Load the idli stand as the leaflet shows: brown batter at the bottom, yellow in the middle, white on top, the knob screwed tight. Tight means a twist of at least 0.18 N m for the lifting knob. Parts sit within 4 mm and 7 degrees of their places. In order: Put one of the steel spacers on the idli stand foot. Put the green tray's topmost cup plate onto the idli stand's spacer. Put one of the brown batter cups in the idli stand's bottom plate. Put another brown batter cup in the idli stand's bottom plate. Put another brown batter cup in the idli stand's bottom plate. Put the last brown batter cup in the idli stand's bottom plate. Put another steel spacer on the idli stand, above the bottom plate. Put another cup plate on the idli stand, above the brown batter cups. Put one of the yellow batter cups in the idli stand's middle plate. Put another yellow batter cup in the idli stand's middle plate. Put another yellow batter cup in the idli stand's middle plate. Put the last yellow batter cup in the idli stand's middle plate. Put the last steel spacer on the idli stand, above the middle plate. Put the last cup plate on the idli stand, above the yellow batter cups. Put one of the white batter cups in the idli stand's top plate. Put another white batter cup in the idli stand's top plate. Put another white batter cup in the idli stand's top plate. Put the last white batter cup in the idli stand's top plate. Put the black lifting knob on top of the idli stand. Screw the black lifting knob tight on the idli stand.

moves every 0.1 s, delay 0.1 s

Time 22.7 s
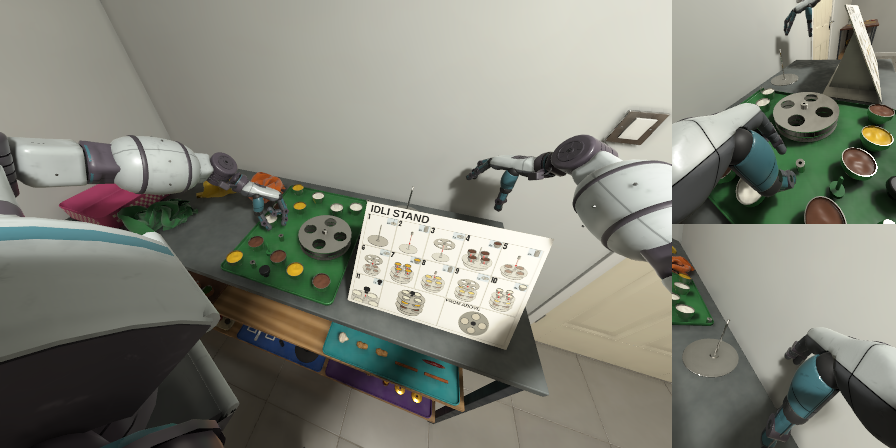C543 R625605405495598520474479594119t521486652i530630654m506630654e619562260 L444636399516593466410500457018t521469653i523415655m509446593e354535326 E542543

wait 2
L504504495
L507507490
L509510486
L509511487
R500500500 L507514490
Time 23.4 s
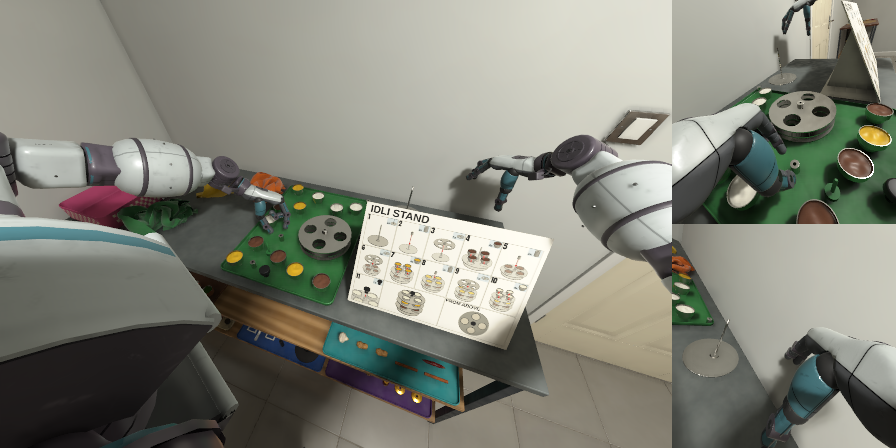C543 R625605405495598520474479594119t521486652i530630654m506630654e619562260 L446638396516593466410500457018t521469653i523415655m509446593e354535326 E542543

L504515494
L502514498
L501512500
L500507500
hold
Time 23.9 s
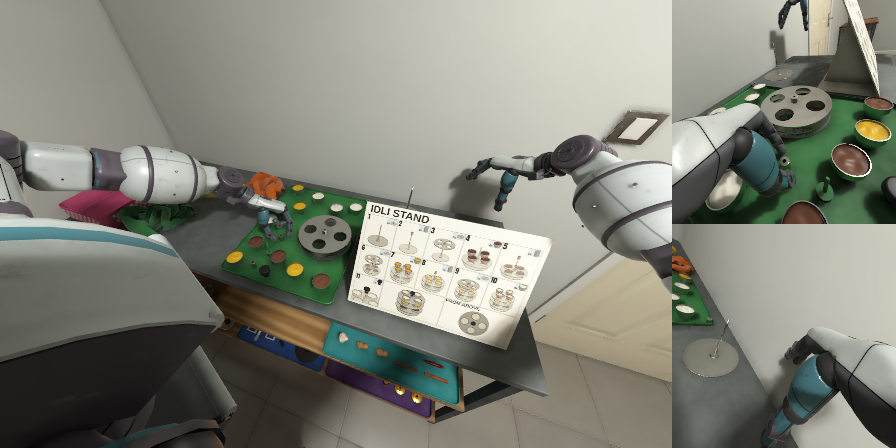C543 R625605405495598520474479594119t521486652i530630654m506630654e619562260 L448645393516593466410500457018t521469653i523415655m509446593e356536328 E542543

hold
L500500500
hold
hold
Lt500495500i500503500
Lt500493500i501505500
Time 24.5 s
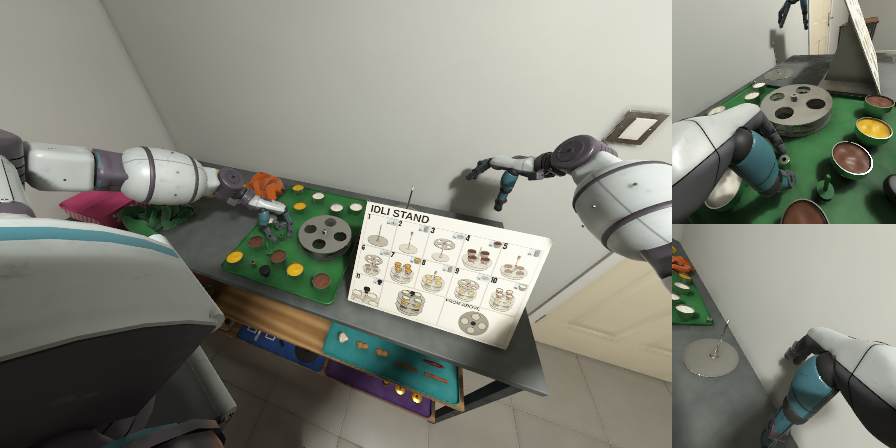C543 R625605405495598520474479594119t521486652i530630654m506630654e619562260 L448646393516593466410500457018t521469653i523415655m509446593e356536328 E542543

hold
Lt500495500i501505500
Lt500495500i500505500
Lt500495500i500505500
Lt500495500i501505500
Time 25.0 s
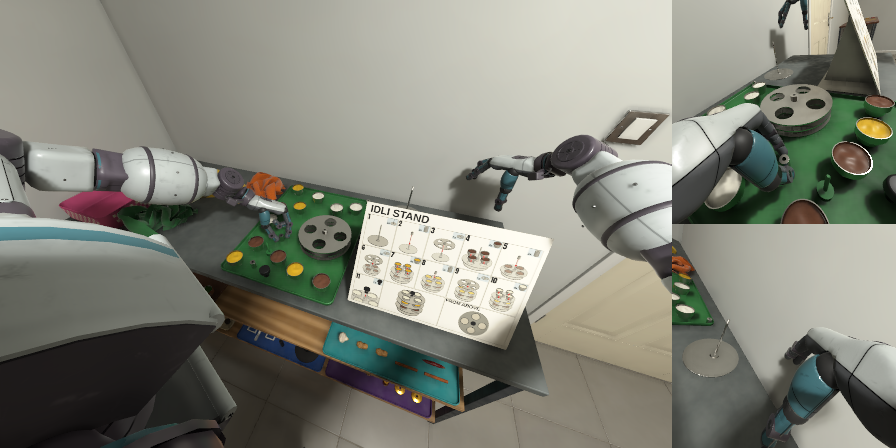C543 R625605405495598520474479594119t521486652i530630654m506630654e619562260 L448646393516593466410500457006t522461654i524422655m509446593e356536328 E542543

Lt500499500i500501500
Lt500493498i501507498m500500498
Lt501486495i502513495m500501496
Lt502482494i503517494
Lm500500496
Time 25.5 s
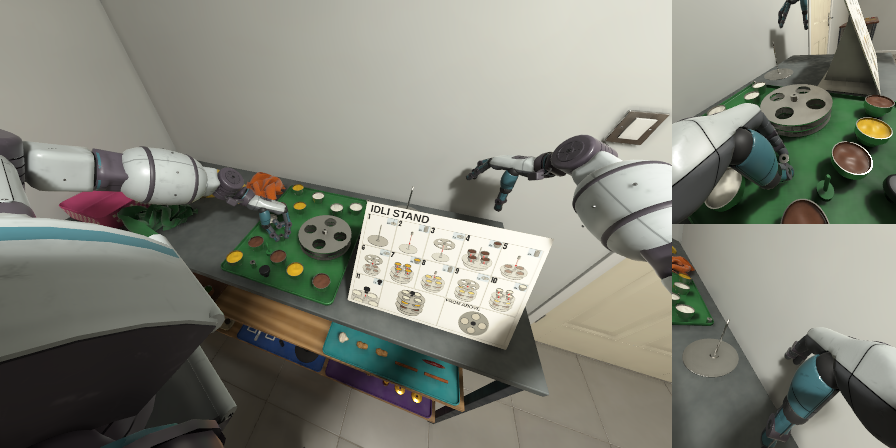C543 R625605405495598520474479594119t521486652i530630654m506630654e619562260 L448646393516593466410500457002t522458653i524425655m509446591e356536328 E542543

L502495500i503517495m500500496
L503485500m500500496e496501495
L511477503m500500496e497501496
L521474506
L534477508t502483494m500500496
